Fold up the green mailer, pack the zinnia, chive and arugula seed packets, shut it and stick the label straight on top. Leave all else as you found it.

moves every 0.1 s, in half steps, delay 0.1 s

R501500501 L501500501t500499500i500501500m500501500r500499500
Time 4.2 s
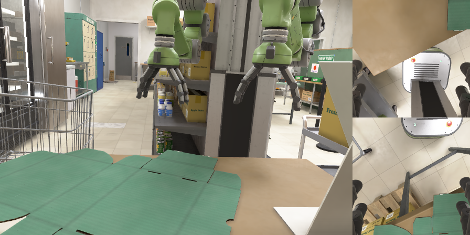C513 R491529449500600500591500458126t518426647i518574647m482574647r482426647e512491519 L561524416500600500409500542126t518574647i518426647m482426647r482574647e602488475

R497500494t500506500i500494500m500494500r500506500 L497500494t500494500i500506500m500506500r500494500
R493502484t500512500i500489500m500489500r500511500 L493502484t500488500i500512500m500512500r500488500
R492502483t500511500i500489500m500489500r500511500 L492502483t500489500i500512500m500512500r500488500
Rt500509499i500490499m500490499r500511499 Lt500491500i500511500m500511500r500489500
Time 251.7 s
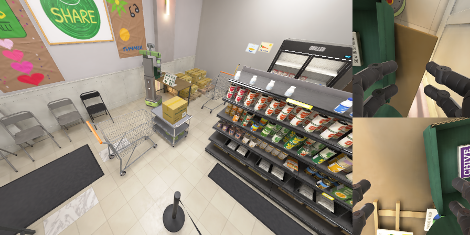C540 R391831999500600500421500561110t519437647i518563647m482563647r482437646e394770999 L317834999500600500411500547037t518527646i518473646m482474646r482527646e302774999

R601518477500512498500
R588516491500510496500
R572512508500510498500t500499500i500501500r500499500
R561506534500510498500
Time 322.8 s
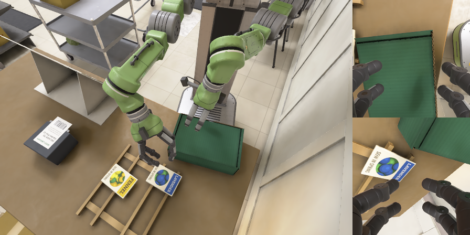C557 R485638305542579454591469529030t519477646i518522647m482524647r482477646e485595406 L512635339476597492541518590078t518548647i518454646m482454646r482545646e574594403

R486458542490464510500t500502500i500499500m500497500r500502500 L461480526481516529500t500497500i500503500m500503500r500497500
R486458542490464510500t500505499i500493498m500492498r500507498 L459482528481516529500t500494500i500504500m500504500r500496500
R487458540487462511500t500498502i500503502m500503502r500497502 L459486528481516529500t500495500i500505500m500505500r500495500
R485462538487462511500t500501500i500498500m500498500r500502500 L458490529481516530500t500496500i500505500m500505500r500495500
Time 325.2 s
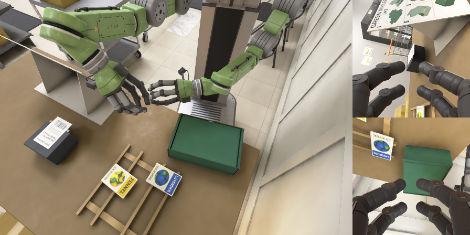C557 R470612330554581479520512597013t519486647i518515647m482514647r482486647e474580408 L474635360402514488511596526019t518518646i518483646m482483646r482517646e589626423

hold
R503498503
hold
hold
hold
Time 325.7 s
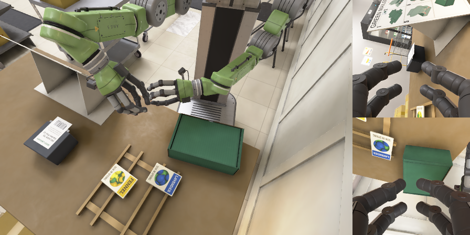C557 R470612331554581479520512597013t519486647i518515647m482514647r482486647e474580408 L474635360402514488511596526025t518521647i518479647m482479647r482521647e589626423

B501499500
B507496498
B517489496
B528482493
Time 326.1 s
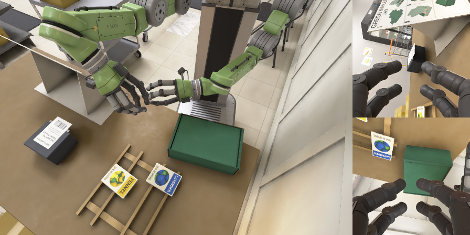C557 R468611330554581478520513597013t519486647i518515647m482514647r482486647e473580408 L473635360402514489511596525025t518521647i518479647m482479647r482521647e588626423

B537475491
B544471490
B549468489
B552466488
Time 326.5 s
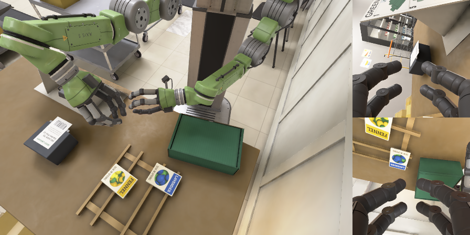C557 R447612317554581477523512597013t519486647i518515647m482514647r482486647e454580394 L453635346401514492512596525025t518521647i518479647m482479647r482521647e570626406

B551466487
B548468488
B544471489
B537475491
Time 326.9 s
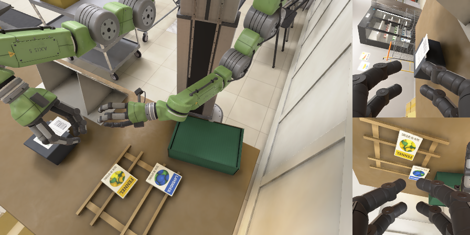C557 R426612306553581475526512596013t519486647i518515647m482514647r482486647e438580385 L433635335401514495513596525025t518521647i518479647m482479647r482521647e554626393

B529481493
B518488496
hold
hold
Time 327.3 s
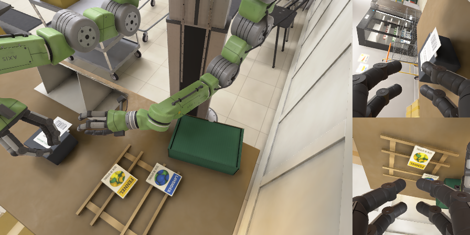C557 R413612299553581474528512595013t519486647i518515647m482514647r482486647e425580377 L420636328401514497513596525025t518521647i518479647m482479647r482521647e541626383

hold
hold
hold
hold
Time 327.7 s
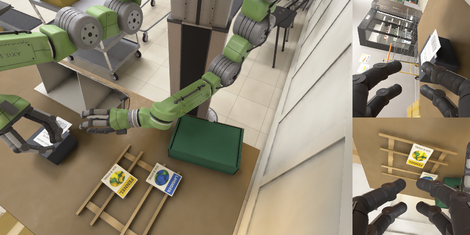C557 R415611300552581474528513595013t519486647i518515647m482514647r482486647e425580377 L422635329401514497513596525025t518521647i518479647m482479647r482521647e541626383

hold
hold
hold
hold
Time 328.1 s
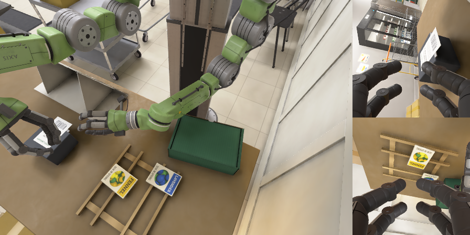C557 R414612300553581474528512595013t519486647i518515647m482514647r482486647e425580377 L421635329401514497513596525025t518521647i518479647m482479647r482521647e541626382

hold
L481514530498500502500
L460530561495500503500
L451538571495502503500
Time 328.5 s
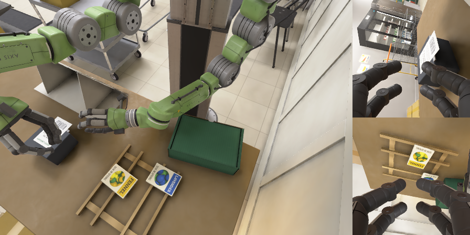C557 R414612300552581474528512595013t519486647i518515647m482514647r482486647e425580377 L417638335401513496512597523025t518521647i518479647m482479647r482521647e541627384

L453536561495502503500
L452534547495502503500
L451534536495502503500
L450536523493500503500
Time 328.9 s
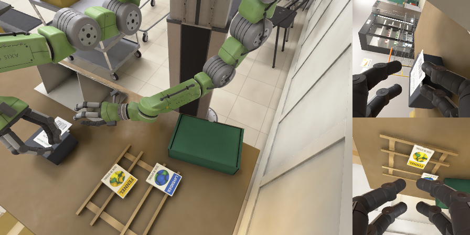C557 R414612300552581474528512595013t519486647i518515647m482514647r482486647e425580377 L408645344401511497510597520025t518521647i518479647m482479647r482521647e538628384

L452536514491500504500
L452524505491500504500
L452514501493500503500i500501500m500501500r500499500
L455504498t500496498i500506498m500506498r500494498
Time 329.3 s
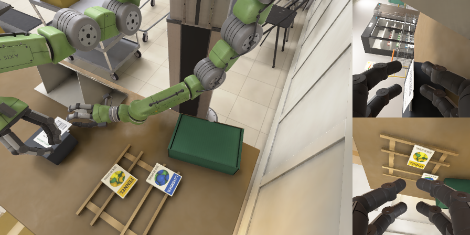C557 R414612300552581474528512595013t519486647i518515647m482514647r482486647e425580377 L395651346400508497508599514025t518521647i518479647m482479647r482521647e526628381

L461500499t500498500i500502500m500502500r500498500
L475498501t500496499i500505499m500505499r500495499
Lt500494498i500509497m500509497r500491497
L502500500500500500500t500501501i500498501m500498501r500502501
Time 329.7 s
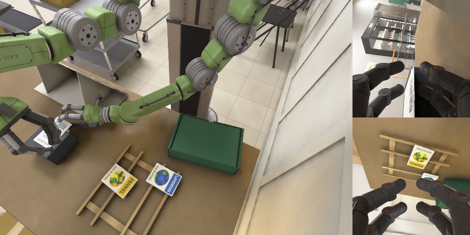C557 R414612300552581474528512595013t519486647i518515647m482514647r482486647e425580377 L389652346400508497508599514018t518518646i518484646m482484646r482517646e520626379

Lt500500501i500499501m500499501r500501501
Lt500502501i500499501m500499501r500501501
Lt500496499i500507498m500507498r500493498
Lt500500501i500500501m500500501r500500501
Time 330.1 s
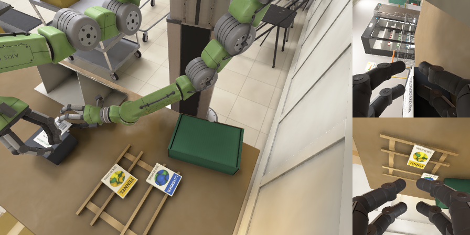C557 R414612300552581474528512595013t519486647i518515647m482514647r482486647e425580377 L390652346400508497508599514014t518516646i518486646m482486646r482514646e520626379

Lt500496499i500504499m500504499r500496499
Lt500500501i500497501m500497501r500503501
Lt500498501i500501501m500501501r500499501
Lt500499500i500501500m500501500r500499500
Lt500495498i500508498m500508498r500492498
Lt500498500i500501500m500501500r500499500
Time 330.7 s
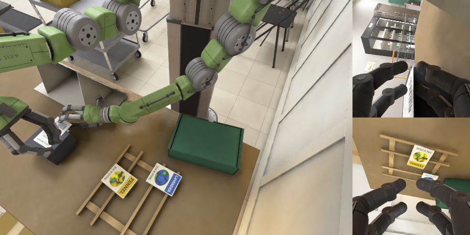C557 R414612300552581474528512595013t519486647i518515647m482514647r482486647e425580377 L390652346400508497508599514009t518513646i518488646m482488646r482512646e520626379

Lt500496498i500505498m500505498r500495498
Lt500501501i500499501m500499501r500501501
Lt500497501i500502501m500502501r500498501
hold
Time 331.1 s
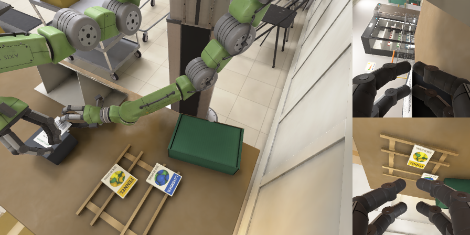C557 R414612300552581474528512595013t519486647i518515647m482514647r482486647e425580377 L390652346400508497508599514003t518510646i518491645m482491645r482509645e520626379

Lt500496501i500503501m500503501r500497501
Lt500495500i500504500m500504500r500496500
Lt500496498i500505498m500505498r500495498
Lt500493496i500510495m500510495r500490495
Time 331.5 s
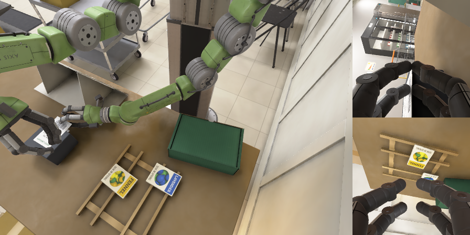C557 R414612300552581474528512595013t519486647i518515647m482514647r482486647e425580377 L390652346400508497508599514000t518506647i518493647m482493647r482507647e520626379

Lt500495496i500509495m500509495r500491495
Lt500498499i500503498m500504498r500496498
hold
L504496501t500499499i500502499
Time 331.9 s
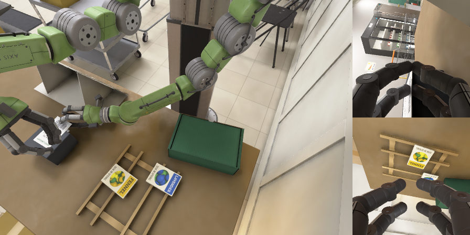C557 R414612300552581474528512595013t519486647i518515647m482514647r482486647e425580377 L389652346400508497508599514000t518507646i518494646m482493646r482507646e520626379

Lt500498499
hold
hold
Li500503499
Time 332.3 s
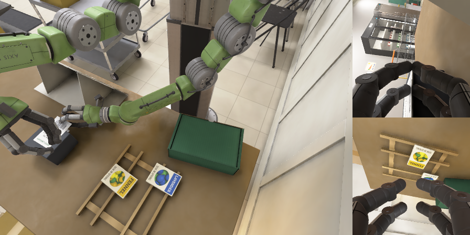C557 R414612300552581474528512595013t519486647i518515647m482514647r482486647e425580377 L389652346400508497508599514000t518507646i518494646m482493646r482507646e520626379

hold
L506498501
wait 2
L504490501
L504482501
